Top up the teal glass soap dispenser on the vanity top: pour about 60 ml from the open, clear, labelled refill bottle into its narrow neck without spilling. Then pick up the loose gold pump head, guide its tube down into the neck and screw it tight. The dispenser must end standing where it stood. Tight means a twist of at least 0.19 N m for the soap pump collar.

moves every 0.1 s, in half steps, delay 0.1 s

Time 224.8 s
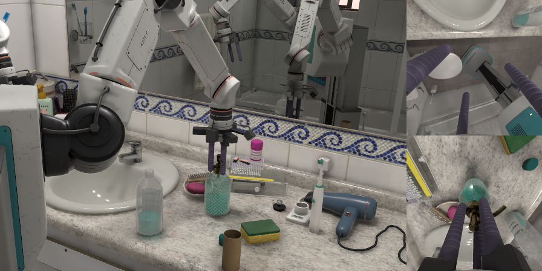C519 R516640574501600500547500412030e473509514 L379607556527595486592470474116e323512480

R499512496500526500500
R499518496500532500500
R499524496500530500500
R499526496500518500500
hold
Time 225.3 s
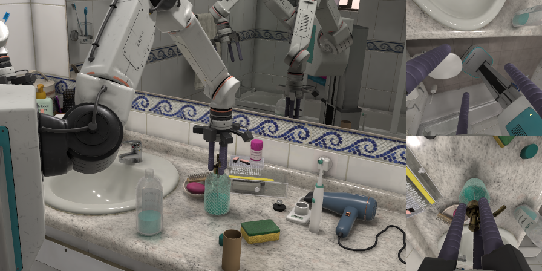C519 R516640574501600501527500404030e470511517 L378607556527595486592470474116e323512480

R499526496499502503500
hold
hold
hold
R498532494498514501500
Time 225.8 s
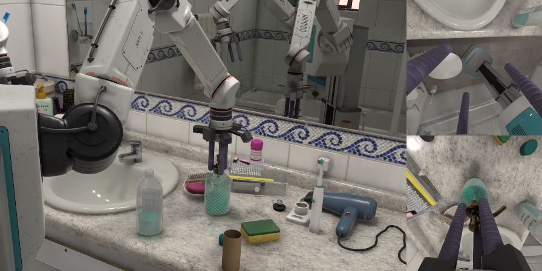C519 R516641574501600501524500403030e470511517 L378607556527595486592470474116e324513480

R498540494498532501500
R498540494501558502500
R500534494501580502500
R500528494498590501500e461530535
R500528494498586501500e461532533
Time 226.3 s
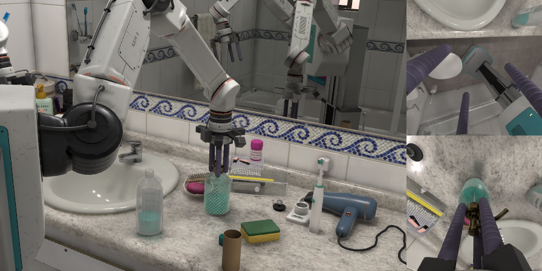C519 R515642574500600501484501401031e466513520 L378607556527595486592470474116e324513480

R500528494500566500500
R502528493499544498500
R500528494499534498500
R500528494499532498500
R502528493497532499500
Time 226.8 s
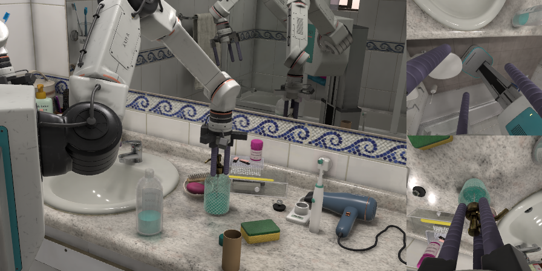C519 R515642574500600500435500424030e459516524 L378607556527595486592470474116e324512480

R502528493497532499500
R500528494500532500500
R500528494498532501500
R500528494497530499500
R500528494497530499500
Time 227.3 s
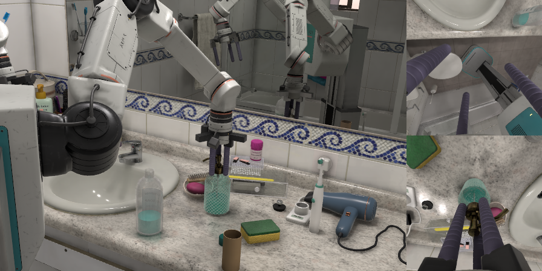C519 R516642574500600500416500445030e456518525 L378607556527595486592470474116e324512480

R499528492498532501500
R502528493498534501500
R502528493497552499500
R500528494498572501500
R498528494498556501500
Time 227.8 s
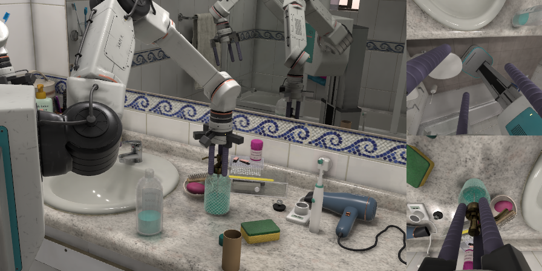C519 R516642574500600500403500477030e454520526 L378607556527595486592470474116e324512480

R500528494498524501500
hold
hold
hold
hold
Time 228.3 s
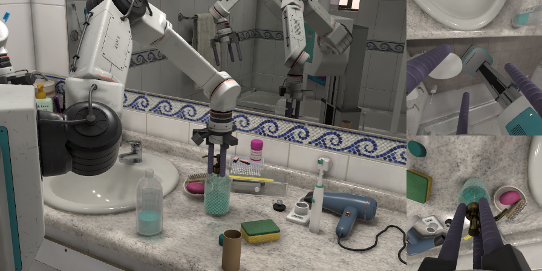C519 R516642574500600500400500501030e452521527 L378607556527595486592470474116e324512480

hold
hold
R499512492e492512507
R499500492498502501518
R500496494
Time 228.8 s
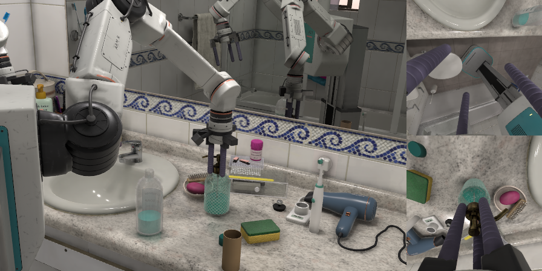C519 R516642574500600500400500502030e451521527 L378607556527595486592470474116e323513480

hold
hold
hold
hold
R499494498500500500508
